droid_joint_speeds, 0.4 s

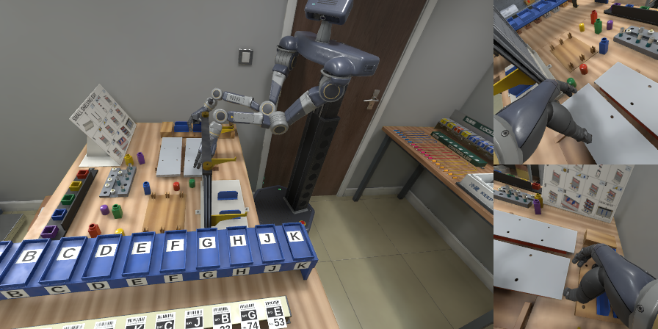R joints -37 39 72 81 -10 -63 -10, 590 -217 880, 10 35 -93, 93 -37 -4, 55, tips 15 11 124, 24 82 126, 6 82 125, -10 40 66, -22 39 60. L joints -37 44 31 54 -46 -71 85, 639 69 881, 21 -26 -94, -46 -88 14, 93, tips 15 7 125, 24 -101 126, 6 -100 125, -9 -40 65, -21 -39 60. Torso joints 656. Base. Camera 831 1025 1610, -34 -72 -61, -93 36 10

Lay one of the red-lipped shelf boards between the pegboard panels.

[0.13, -0.02, -0.04, -0.19, 0.06, 0.09, -0.13, 0.42, 0.000, 0.000, 0.000, 0.000, 0.000, 0.000, 0.000, 0.000, 0.000, 0.000, 0.000, 0.000, 0.000, 0.000, 0.000, 0.16, 0.13, 0.02, -0.27, -0.07, 0.06, 0.21, 0.04, 0.000, 0.000, 0.000, 0.000, 0.000, 0.000, 0.000, 0.000, 0.000, 0.000, 0.000, 0.000, 0.000, 0.000, 0.000, 0.000, 0.000, 0.000, 0.000]
